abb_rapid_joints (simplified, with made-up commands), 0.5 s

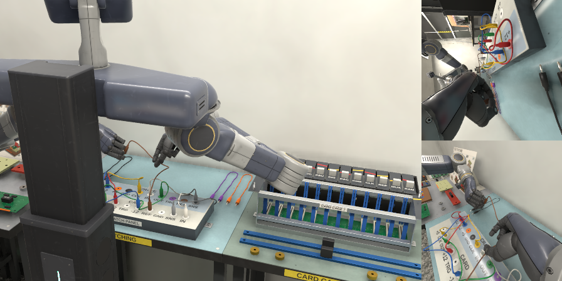R joints 46 59 -88 112 70 -58 40, 377 23 150, -37 44 -82, 83 55 -7, 12, tips 15 27 124, 15 66 125, 7 43 74, -10 41 66, -22 39 59. L joints 65 61 -87 76 121 -83 -156, 472 186 99, 49 -62 -62, 79 62 0, 0, tips 17 -38 106, 19 -51 108, 6 -45 63, -11 -43 56, -22 -42 51. Torso joints 559. Base. Camera -829 -551 787, 88 28 -39, 31 -95 1
T_ROB_R: MoveAbsJ [46.1,59.1,-88.3,112.5,70.4,-57.5,40.3], v10, fine, tool0;
T_ROB_R: g_MoveTo 12.3;
T_ROB_R: Set_thumb [14.9,27.3,124.0];
T_ROB_R: Set_index [15.2,65.9,125.2];
T_ROB_R: Set_middle [6.7,43.3,73.9];
T_ROB_R: Set_ring [-10.1,40.5,65.8];
T_ROB_R: Set_little [-21.6,38.9,59.4];
T_ROB_L: MoveAbsJ [64.7,60.7,-86.9,76.2,121.5,-82.6,-155.5], v10, fine, tool0;
T_ROB_L: g_MoveTo 0.0;
T_ROB_L: Set_thumb [17.5,-37.7,106.2];
T_ROB_L: Set_index [19.2,-51.0,108.0];
T_ROB_L: Set_middle [6.1,-45.4,62.9];
T_ROB_L: Set_ring [-10.5,-42.7,56.1];
T_ROB_L: Set_little [-22.1,-42.3,51.1];
Set_torso [559.4];
Set_base [0.0,0.0,0.0];

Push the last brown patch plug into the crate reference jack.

T_ROB_R: MoveAbsJ [26.4,58.6,-78.2,86.6,78.7,-51.0,39.2], v300, fine, tool0;
T_ROB_R: Set_thumb [15.0,27.1,124.1];
T_ROB_R: Set_index [15.1,65.6,125.1];
T_ROB_R: Set_middle [6.6,43.4,73.9];
T_ROB_R: Set_ring [-10.1,40.7,65.5];
T_ROB_R: Set_little [-21.4,38.9,59.4];
T_ROB_L: MoveAbsJ [64.8,60.7,-87.0,76.3,121.5,-82.7,-155.6], v10, fine, tool0;
T_ROB_L: Set_thumb [18.1,-43.1,103.7];
T_ROB_L: Set_index [20.3,-45.5,104.5];
T_ROB_L: Set_middle [6.0,-44.9,63.3];
T_ROB_L: Set_ring [-10.7,-42.8,55.9];
T_ROB_L: Set_little [-21.6,-42.3,50.9];
Set_base [-0.1,0.0,0.0];
